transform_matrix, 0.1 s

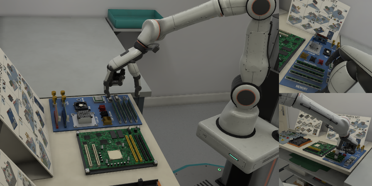R 455 -315 68, 5 21 -98, 89 -46 -5, 69, tips 21 1 177, 21 122 178, 9 62 105, -14 58 94, -31 55 84. Base. Camera 1209 690 791, -56 -66 -49, -80 60 11
matrix: 0.462 0.885 0.054 0.455 0.862 -0.462 0.207 -0.315 0.208 -0.049 -0.977 0.068; gripper: 0.069; thumb: 0.021 0.001 0.177; index: 0.021 0.122 0.178; middle: 0.009 0.062 0.105; ring: -0.014 0.058 0.094; little: -0.031 0.055 0.084
base: 0.000 0.000 0.000

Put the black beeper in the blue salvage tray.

matrix: 0.514 0.856 0.061 0.460 0.837 -0.516 0.182 -0.298 0.187 -0.042 -0.981 0.069; gripper: 0.053; thumb: 0.021 0.013 0.177; index: 0.021 0.110 0.178; ring: -0.014 0.058 0.093; little: -0.030 0.055 0.084
